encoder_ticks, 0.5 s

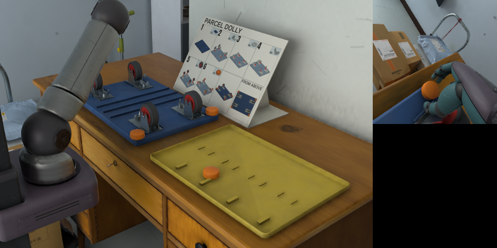R joints -22 50 44 75 3 50 -71, 362 497 44, 0 0 -100, -48 88 0, 55, tips 15 12 124, 24 82 126, 6 81 126, -10 40 58, -22 40 53. Torso joints 523. Base. Camera -258 -977 661, 54 71 -44, 80 -60 0
1794,2612,2544,2903,2084,2612,1240,55,15,12,124,24,82,126,6,81,126,-10,40,58,-22,40,53,523,0,0,2048

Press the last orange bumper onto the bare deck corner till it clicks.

1810,2577,2554,2911,2095,2636,1253,53,15,13,124,24,81,126,6,81,126,-10,40,65,-21,39,59,523,0,0,2048
